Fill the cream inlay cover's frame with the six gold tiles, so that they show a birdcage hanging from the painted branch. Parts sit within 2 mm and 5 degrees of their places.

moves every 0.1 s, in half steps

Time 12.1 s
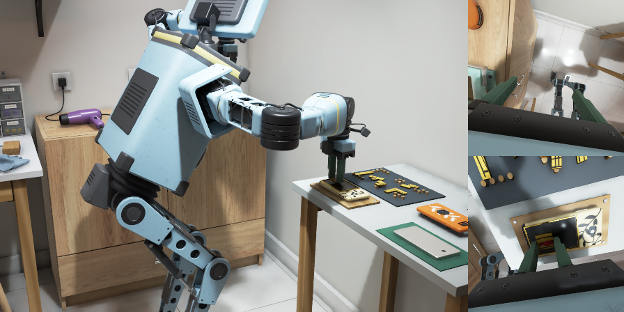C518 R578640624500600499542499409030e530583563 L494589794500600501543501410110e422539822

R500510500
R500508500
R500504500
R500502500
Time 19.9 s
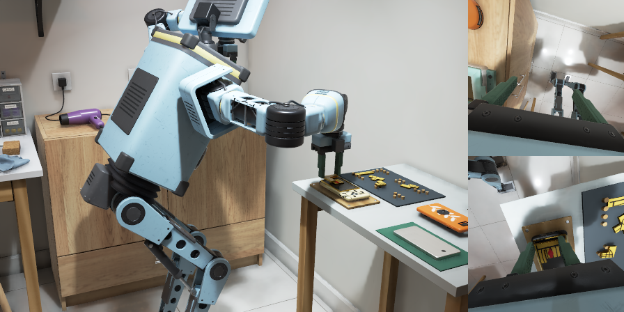C518 R574639630500600500590501543046e533582565 L494589794500600501543501410110e422539822

R500506500
R500506500
R500508500
R500508500
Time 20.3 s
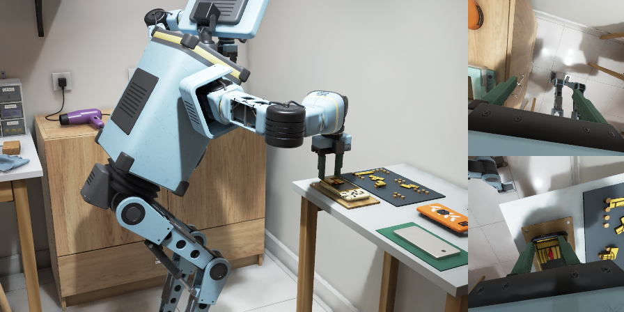C518 R574640630499600500590501543046e533582564 L494589794500600501543501410110e422539822

R500508500
R500506500
hold
hold
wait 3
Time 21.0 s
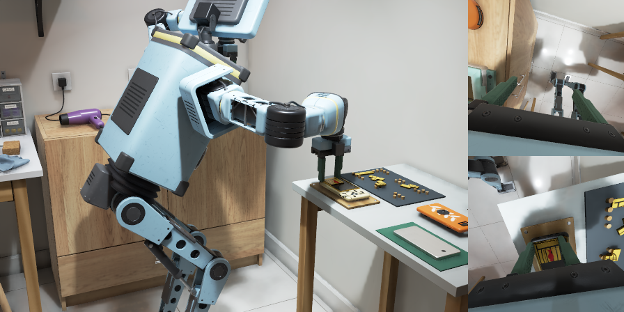C518 R574641630499600500590501543046e533582565 L494589794500600501543501410110e422539822

R500502500500500500510
R500502500500500500504
R498498499
R500492500
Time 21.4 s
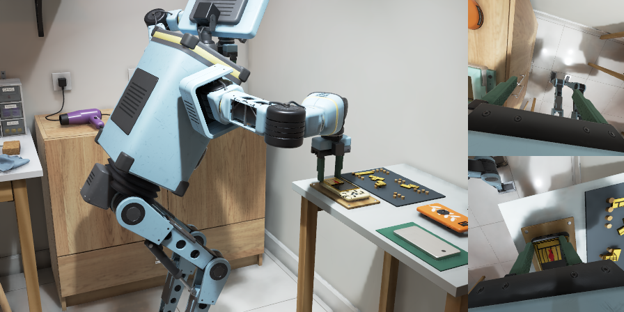C518 R574641630499600500590501543050e533582565 L494589794500600501543501410110e422539822

R503486499
R504480500
R516480500500502500500
R535484498500504500500
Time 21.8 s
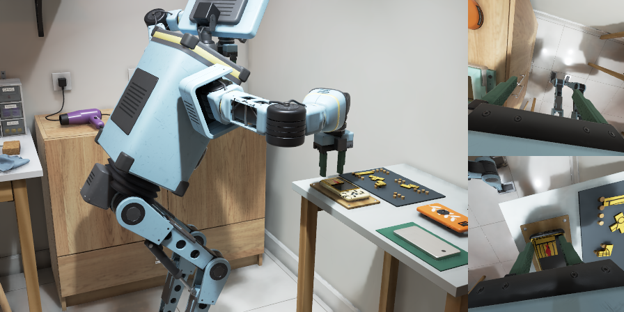C518 R576637630499600500591501542050e534581565 L494589794501600501543501410110e422539822

R556492496500506500486
R579498497500508500500
R594500494500510500500e547474534 Le500500500
R601500493498512499500
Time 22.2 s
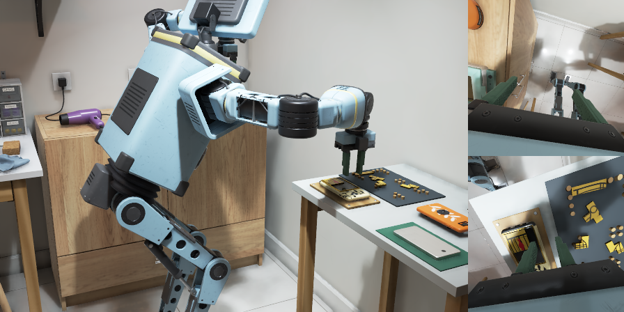C518 R594637628499600500593501536036e542578570 L494589794500600501543501410110e422539822

R596500495499510497500
R586508496498508499500
R568510496500508500500
R545514497
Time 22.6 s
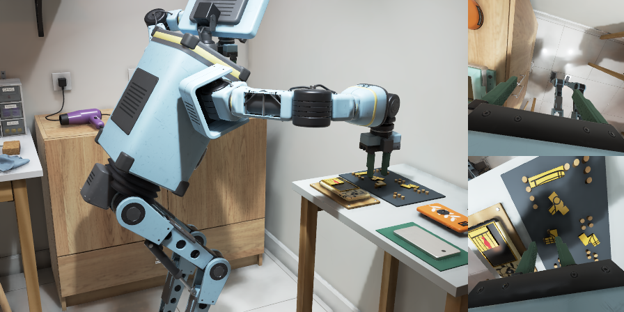C518 R609638628499600499595501531036e551574579 L494589794500600501543501410110e422539822

R523516499499502497500
R509512500
R501508498
hold
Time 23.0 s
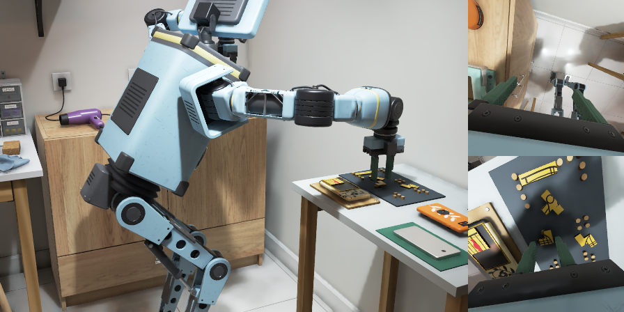C518 R612641627500600499595501530036e553574580 L494589794500600501543501410110e422539822

hold
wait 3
R499504502
R499508502502500501500
R499510502
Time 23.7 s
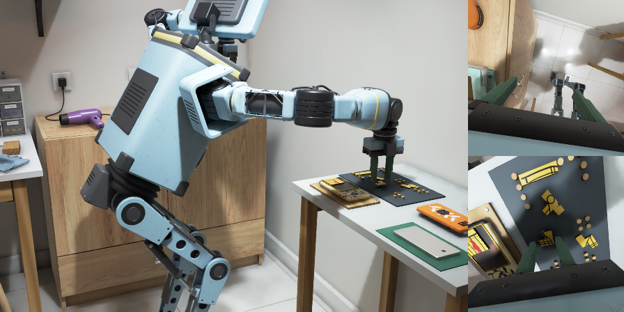C518 R612642628500600499595501530036e553574580 L494589794500600501543501410110e422539822

R500512500
R500512500
R500510500
R500506500
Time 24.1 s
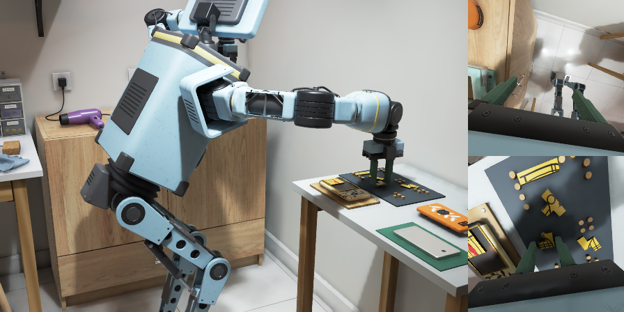C518 R612644628499600500595501530036e553575580 L494589794500600501543501410110e422539822

R500504500
hold
hold
R500500500500500500490
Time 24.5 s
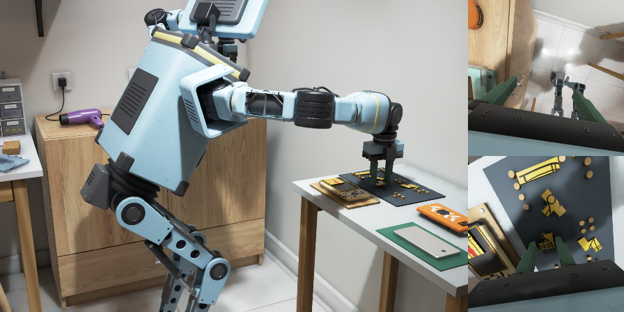C518 R612644628499600500595501530036e553575580 L494589794500600501543501410110e422539822

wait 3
R500500500500500500494
hold
hold
R500492500
R500484500
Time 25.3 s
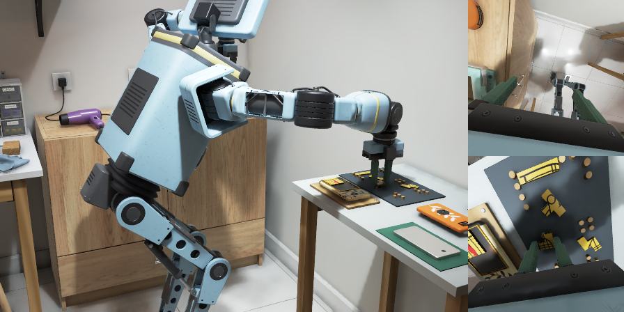C518 R612643628499600500595501530031e553575580 L494589794500600501543501410110e422539822

R500476500500502500500
R496470498500508500500
R490472497500522500500
R484478496500536500500e488494489
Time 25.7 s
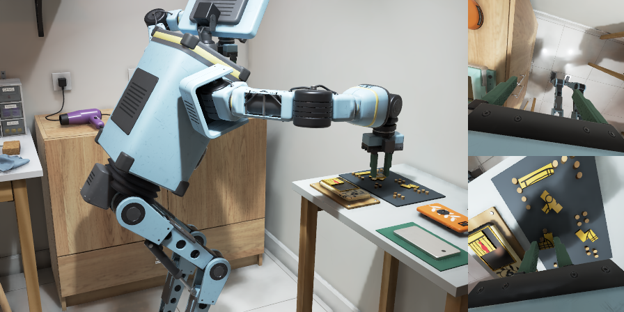C518 R611638627500600500598500519031e552574579 L494589794500600501543501410110e422539822

R479488493499556502500e483496484
R473496490500572500500e479504480
R467502489500580500500e477508479
R465500488502584501500e476508478
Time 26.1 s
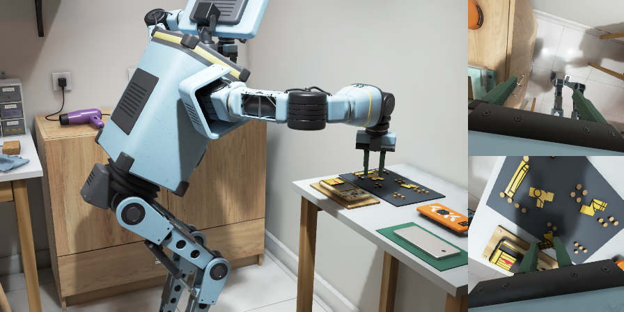C518 R605637625500600500594500467031e548575575 L494589794500600501543500410110e422539822

R467500489501584503500
R467502489499586502500
R467502489499586502500
R465500488500586500500
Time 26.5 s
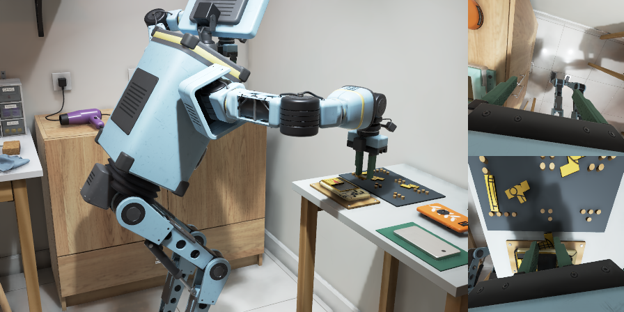C518 R598637623499600500556500417031e543577571 L494589794500600501543500410110e422539822

R465500488500586500500
R467500489500586500500
R468500487500586500500
R468500487502584501500
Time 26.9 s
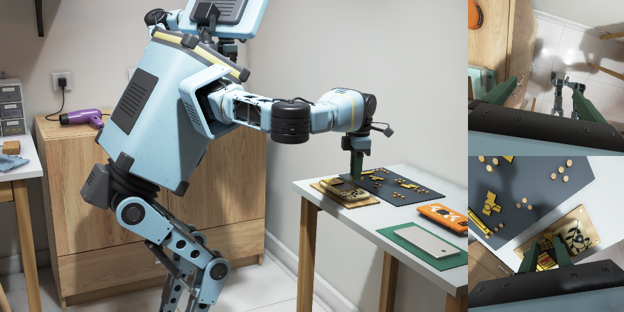C518 R591637620500600500496500400031e537580567 L494589794500600501543500410110e422539822

R467500489501586503500
R467500489499586502500
R467500489499586502500
R467502489500584500500
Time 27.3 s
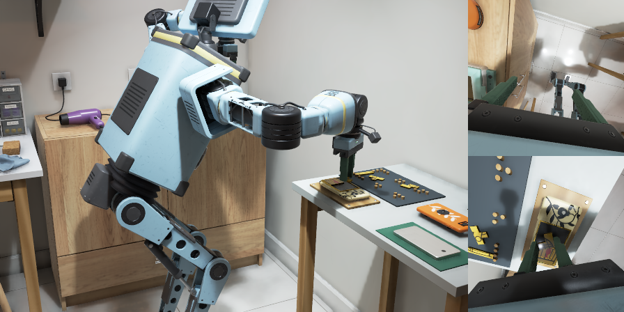C518 R584637618499600500438499422031e531582563 L494589794500600501543500410110e422539822

R469502490500576500500e471520487 Le500500500
R473504490500566500500
R482504495502548501500
R488508496501530503500
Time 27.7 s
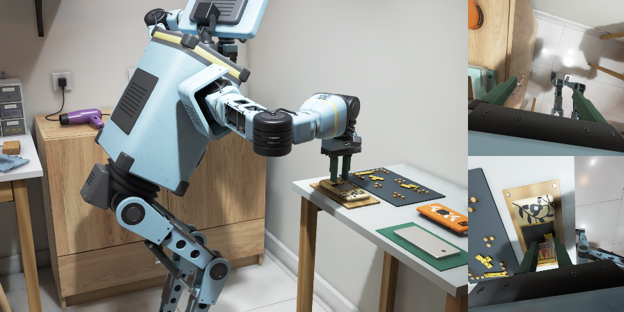C518 R579637616499600500411499454031e526586561 L494589794500600501543501410110e422539822

R496508498
R500506500500504500500
hold
hold
R500500500
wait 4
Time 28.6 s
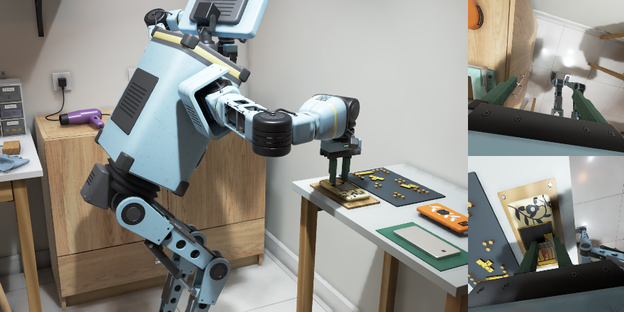C518 R578639616499600500409499458031e525586561 L494589794500600501543501410110e422539822

R500502500498500499500
R498504499
R498504499
R500504500497500501500
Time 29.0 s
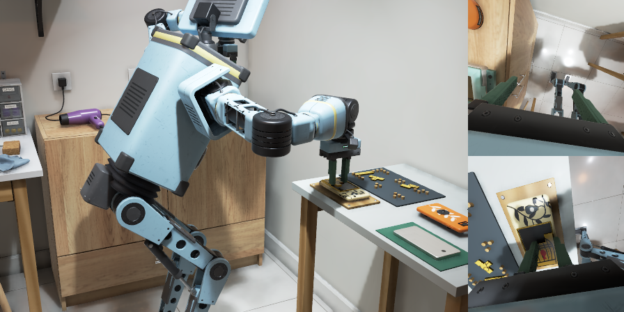C518 R578639616499600499409499458031e525586561 L494589794500600501543501410110e422539822

R500506500
R500508500
R500508500
R500508500
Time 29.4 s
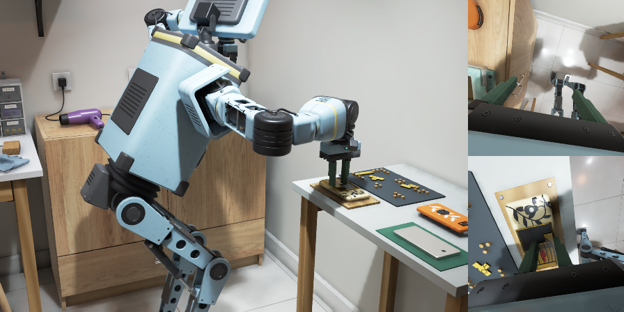C518 R578641616499600498409498458031e526586561 L494589794500600501543501410110e422539822

R500506500
hold
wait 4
R500500500500500500510
R500500500500500500504
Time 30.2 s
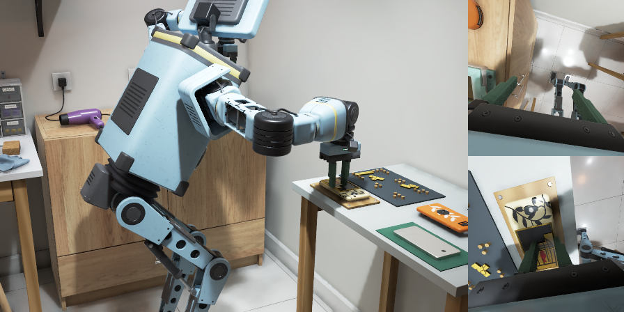C518 R578641616499600498409498458031e526586561 L494589794500600501543501410110e422539822

R500498500
R500492500
R502486501
R504480502
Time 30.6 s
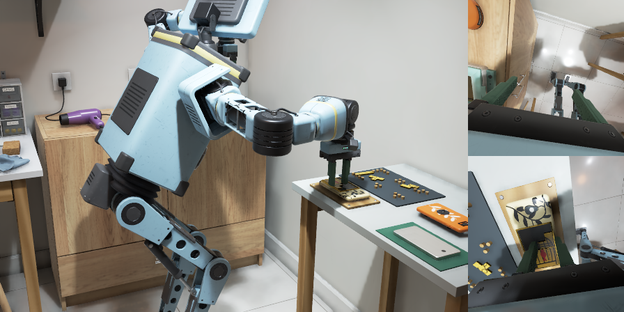C518 R578640616499600498409498458035e526585561 L494589794500600501543501410110e422539822

R514480503500498500500
R533486506500494500500
R555494511500490500503
R575498517500486500500
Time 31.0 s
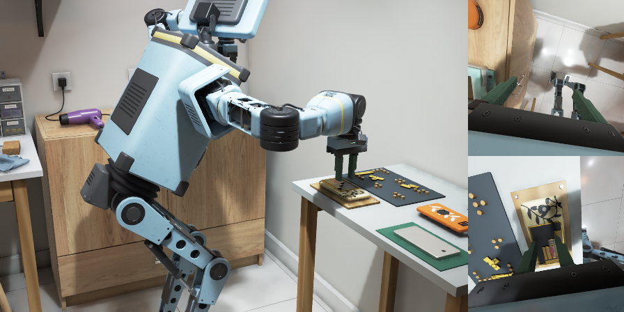C518 R585637618499600498411498454037e531582563 L494589794501600501543501410110e422539822

R587498519500484500500
R593498520501484498500
R593500520501482498500e565466553
R595500521500482500500e564466559
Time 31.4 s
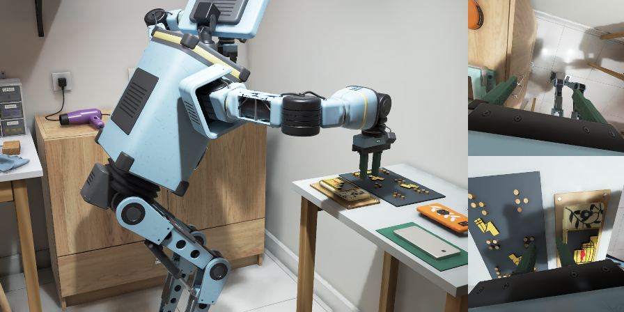C518 R604637622499600499418498443038e545576573 L494589794500600501543501410110e422539822

R597500522500484500500e566470567
R596502520501484498500
R590504519501484498500
R579512517500484500500
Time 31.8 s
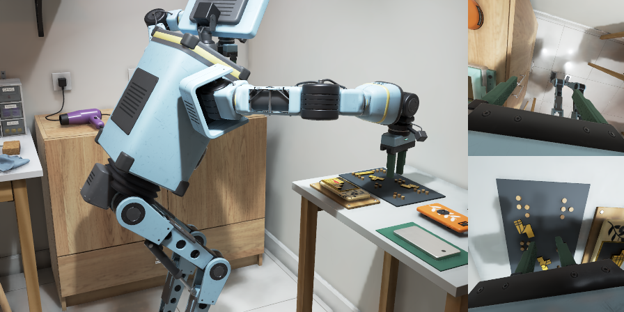C518 R624637626499600499425498434038e559571588 L494589794501600501543501410110e422539822

R563518513501488498500
R543522509501492498500
R521520502
R508514502
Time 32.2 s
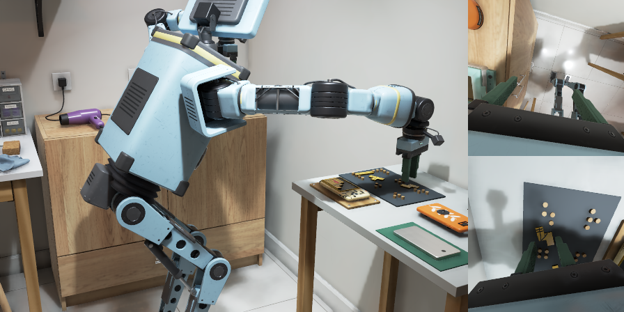C518 R634641628499600499430499429038e565573598 L494589794500600501543501410110e422539822

R503510499
hold
hold
hold
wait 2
